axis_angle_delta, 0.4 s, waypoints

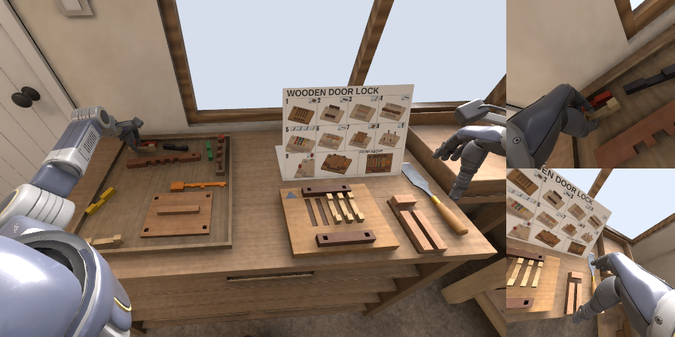R 530 -239 250, 0 0 -100, 100 0 0, 96, tips 15 -12 123, 21 106 124, 4 106 125, -13 107 122, -28 104 102. L 567 655 39, 5 2 -100, -90 -43 -5, 3, tips 15 -33 125, 16 -58 126, 6 -44 69, -10 -40 61, -21 -40 55. Base. Head 20 45. Camera 110 29 571, 66 24 -71, 34 -94 0

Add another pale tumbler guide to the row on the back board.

right position: 0.0 0.0 0.0
left position: -0.2 -5.2 5.8; rotation: -0.01 0.00 -1.00 6.1; gripper: 0.0; thumb: 0.1 -1.1 -0.3; index: 0.2 1.1 -0.3; middle: 0.0 0.0 -0.3; ring: 0.0 0.0 -0.4; little: 0.0 -0.1 -0.2
base: 0.0 0.0 0.0
